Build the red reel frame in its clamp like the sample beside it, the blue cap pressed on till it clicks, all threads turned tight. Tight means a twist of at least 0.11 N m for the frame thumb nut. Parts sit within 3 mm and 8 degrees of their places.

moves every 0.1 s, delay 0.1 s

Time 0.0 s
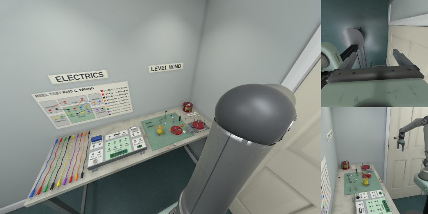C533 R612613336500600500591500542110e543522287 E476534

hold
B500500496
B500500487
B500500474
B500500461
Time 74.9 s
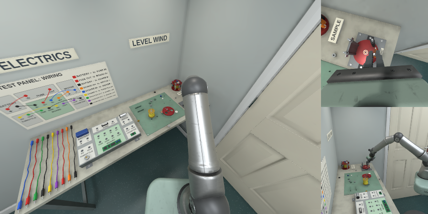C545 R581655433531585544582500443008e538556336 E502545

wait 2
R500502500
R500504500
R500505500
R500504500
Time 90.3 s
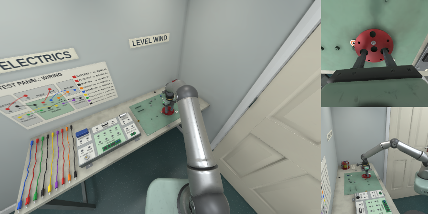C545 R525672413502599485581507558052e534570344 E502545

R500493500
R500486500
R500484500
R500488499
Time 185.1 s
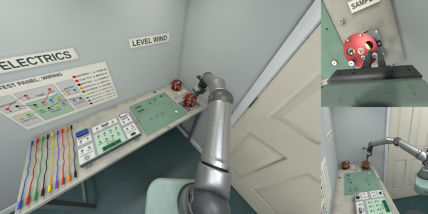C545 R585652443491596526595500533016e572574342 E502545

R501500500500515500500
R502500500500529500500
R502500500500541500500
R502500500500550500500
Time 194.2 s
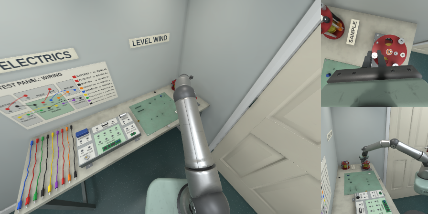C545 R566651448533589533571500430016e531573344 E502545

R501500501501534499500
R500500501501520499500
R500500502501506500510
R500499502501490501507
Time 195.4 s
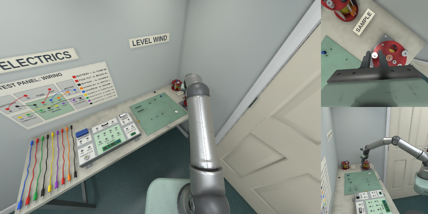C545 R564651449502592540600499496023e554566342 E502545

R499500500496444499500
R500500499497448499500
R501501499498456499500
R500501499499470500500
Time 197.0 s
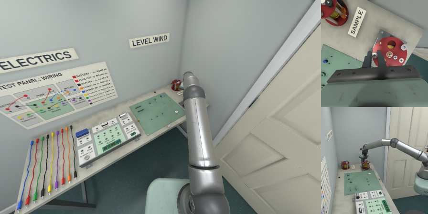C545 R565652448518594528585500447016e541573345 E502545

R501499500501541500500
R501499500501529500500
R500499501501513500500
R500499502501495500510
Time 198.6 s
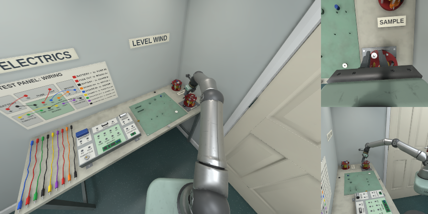C545 R564651449478594526577500564023e565579345 E502545

R500501499500487500500
hold
hold
hold
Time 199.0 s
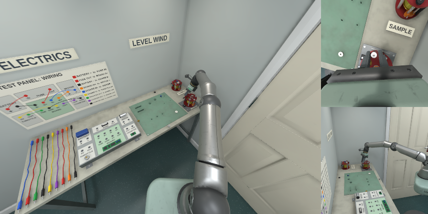C545 R564651448472594520557500582023e567588348 E502545

R500500501500515500477
R500500501500531500500
R501499500500542500500
R503499502500550500500
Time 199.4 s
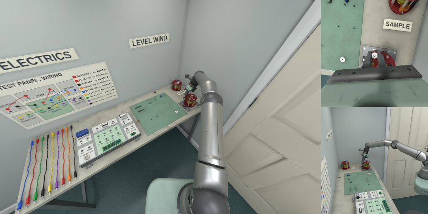C545 R564652449479594527579500561015e564575345 E502545

R503499501500553500500
R503499501500553500500
R503499500500554500500
R503499500500554500500
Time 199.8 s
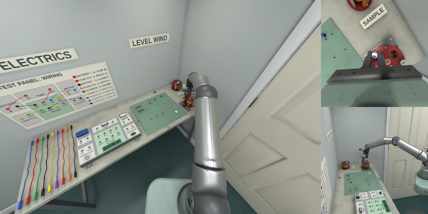C545 R565652449505594533599500485015e548570344 E502545

R502499500500553500500
R502499500500552500500
R501499500501546500500
R501499500501536499500
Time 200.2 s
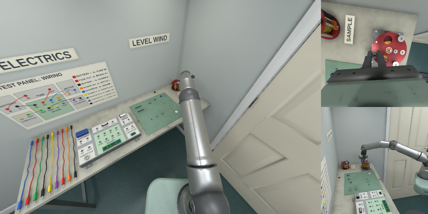C545 R566652448525594521566500424015e539579347 E502545

R500499501501520499500
R500499501501504500510
R500499502501486500508
R499500502500471500500
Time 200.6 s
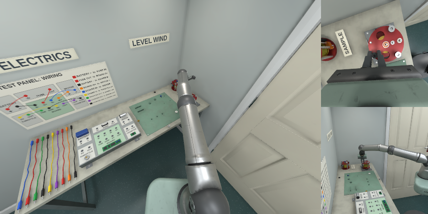C545 R566652448532594513537500407025e539590351 E502545

R498500501500458500500
R498500501500450500500
R498500500500447500500
R498501501500447500500
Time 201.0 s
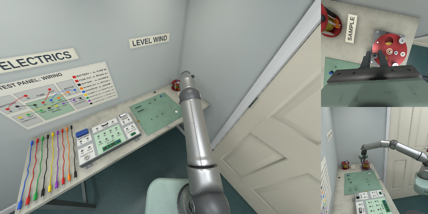C545 R565651449517594530588500452023e544571344 E502545

R498500501500447500500
R498499500500446500500
R499500500500446500500
R499501499500448500500
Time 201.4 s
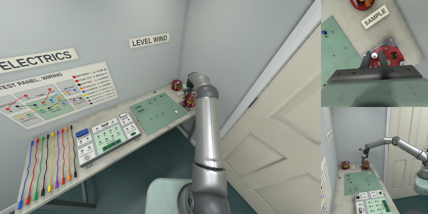C545 R564651449490594533595500531023e562573344 E502545

R499500499500454500500
R499500499500463500500
R499501499500479500500
R500501500500496500477
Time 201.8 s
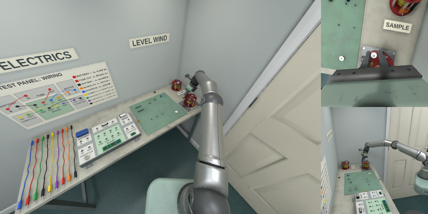C545 R564652448473594521559500581023e567587347 E502545

R501499501500514500500
R501500501500529500500e492466492
R503500502500543500500
R503500502500551500500
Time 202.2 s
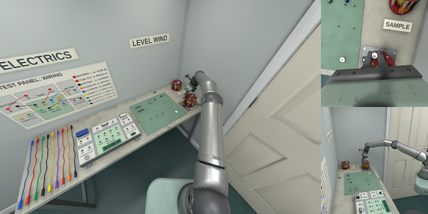C545 R563651449479594527579500561016e563576345 E502545

R503500501500553500500
R503500501500554500500
R503500500500554500500
R503500500500553500500
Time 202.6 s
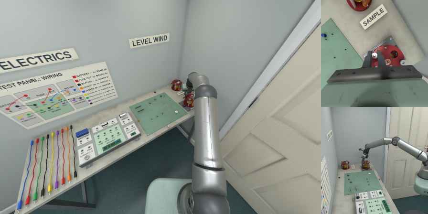C545 R565651449505594534599500485015e547570344 E502545

R502500500500553500500
R502500499500552500500
R501500500500546500500
R500499500500536500500
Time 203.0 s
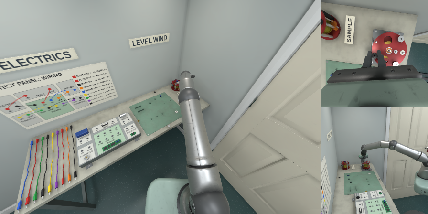C545 R566651448527594520559500419015e538584349 E502545

R500499501501520500500
R499499501501504500510
R499499502501486500508
R499500503500471500500
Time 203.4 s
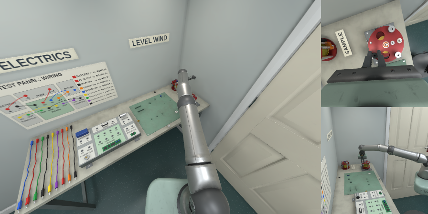C545 R566652448531594512537500407017e539591351 E502545

R499500501500458500500
R498501501500450500500
R498499500500447500500
R498500501500446500500
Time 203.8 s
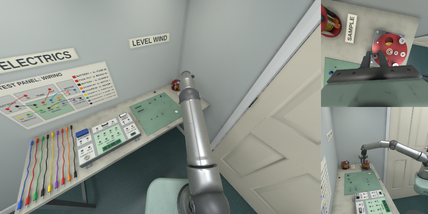C545 R565652449516594530588500452023e544571345 E502545

R498500501500446500500
R498499500500446500500
R499500500500447501500
R499500500500448501500
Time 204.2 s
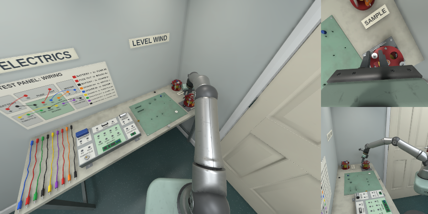C545 R564651449490594532595500531023e561573344 E502545

R499501499500454500500
R499500499500464500500
R499500499500479500500
R500501499
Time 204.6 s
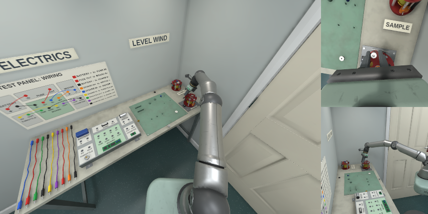C545 R564651449473594520560500580024e566588348 E502545

hold
hold
R500501501500515500477
R500500501500531500500
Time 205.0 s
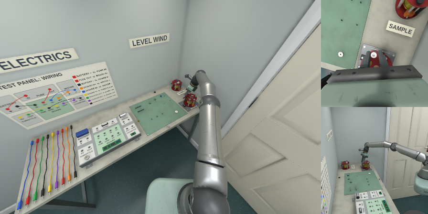C545 R564651448472594519557500582023e566588348 E502545

R502499501501542500500
R504499502500550500500
R504499501500553500500
R503499500500554500500
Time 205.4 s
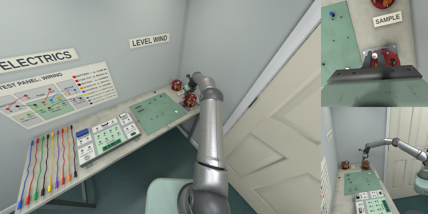C545 R564652449491594533597500526016e557570344 E502545

R503499500500554500500
R503499499500554500500
R502498499500553500500
R501498499500552500500
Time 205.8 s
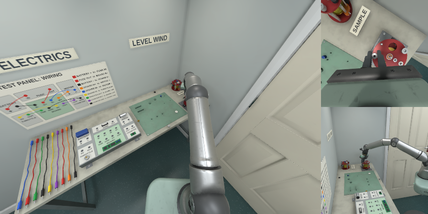C545 R565652449515594531590500456015e544572345 E502545

R501498500500546500500
R500498500500536500500
R499498501501520500500
R499498501501504500510
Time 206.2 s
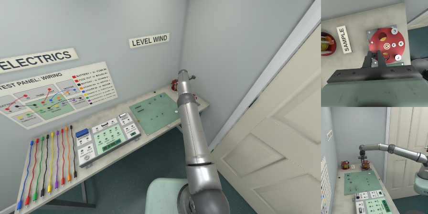C545 R566652448531594513541499409015e539589350 E502545

R499498502501486500508
R498498503501470500500
R498500501500458500500
R498501501500450500500
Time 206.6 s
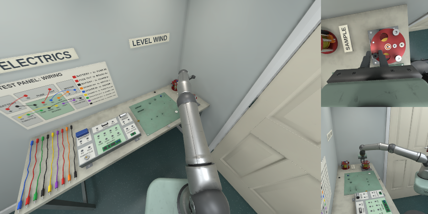C545 R566651449527594521563500422023e539578347 E502545

R499501500500447500500
R498500500500447500500
R498500501500447500500
R498499500500446500500
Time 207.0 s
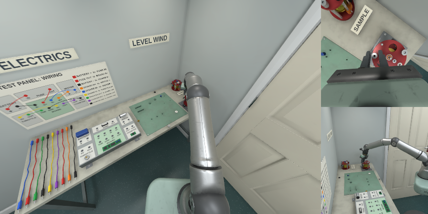C545 R565652449507594534598500480023e548570344 E502545

R499500500500446501500
R499500500500448501500
R499501499500454500500
R499500499500463500500
